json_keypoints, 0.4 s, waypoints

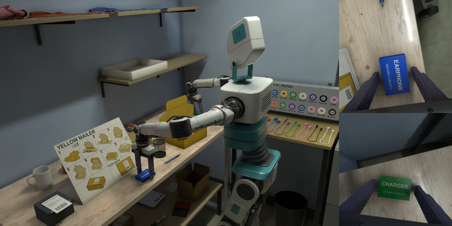R 590 -465 23, -11 -24 -97, -90 43 0, 95. L 410 464 20, 0 0 -100, -99 13 0, 78. Base. Camera -466 1491 850, 53 -77 -35, -84 -55 -5
{"right": {"points": [603.9, -436.4, 138.6, 641.8, -489.5, 22.7, 538.6, -439.9, 22.8]}, "left": {"points": [410.6, 463.5, 139.9, 361.2, 470.2, 20.1, 458.9, 457.6, 19.6]}, "base": [0.0, 0.0, 0.000]}

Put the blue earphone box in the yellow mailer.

{"right": {"points": [603.1, -437.8, 133.2, 630.1, -485.4, 17.4, 549.4, -446.7, 17.3]}, "left": {"points": [410.6, 463.6, 134.8, 374.0, 468.7, 14.8, 446.9, 459.2, 14.7]}, "base": [0.1, -0.1, 0.000]}
